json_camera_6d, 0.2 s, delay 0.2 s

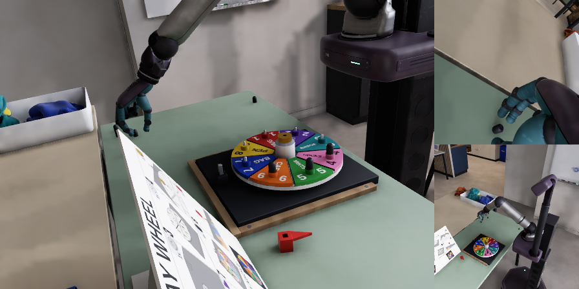R -216 -43 968, 13 89 45, -96 22 -15, 26, tips 15 26 125, 24 67 125, 7 67 125, -10 40 66, -21 39 59. Base. Camera 448, -12 -89 -45
{"arm": {"position": [-0.216, -0.043, 0.968], "rotation": [0.229, 0.411, -0.883, -0.965, 0.218, -0.148], "gripper": 0.026, "thumb": [0.015, 0.026, 0.125], "index": [0.024, 0.067, 0.125], "middle": [0.007, 0.067, 0.125], "ring": [-0.010, 0.040, 0.066], "little": [-0.021, 0.039, 0.059]}, "base": [0.000, 0.000, 0.000]}

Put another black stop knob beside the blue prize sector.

{"arm": {"position": [-0.242, -0.022, 0.996], "rotation": [0.162, 0.432, -0.887, -0.979, 0.181, -0.090], "gripper": 0.026, "thumb": [0.015, 0.026, 0.124], "index": [0.024, 0.068, 0.125], "middle": [0.007, 0.068, 0.125], "ring": [-0.010, 0.040, 0.066], "little": [-0.021, 0.039, 0.059]}, "base": [0.000, 0.000, 0.000]}
